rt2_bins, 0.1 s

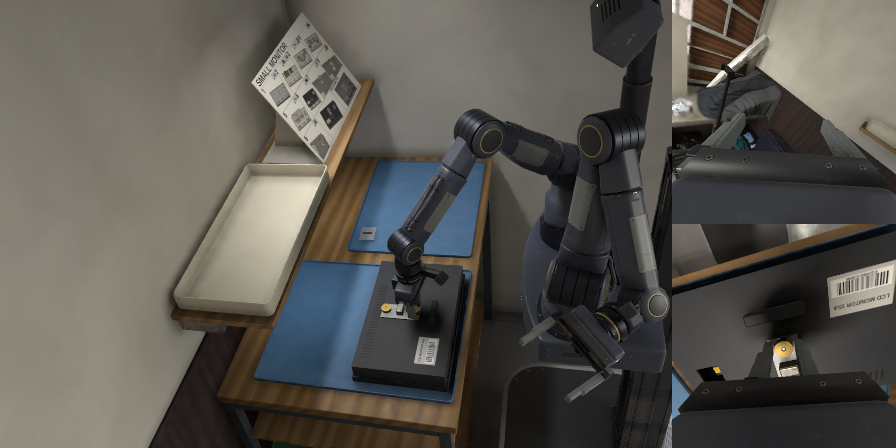R 443 114 83, 0 0 -100, 16 99 0, 31. L 115 469 372, 73 68 -8, 66 -66 35, 110. Base. Camera 139 1203 1370, 30 -70 -65, -95 -25 -17

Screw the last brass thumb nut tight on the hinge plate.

0 128 127 128 128 128 171 183 128 128 128 128 128 128 0 128 128 128
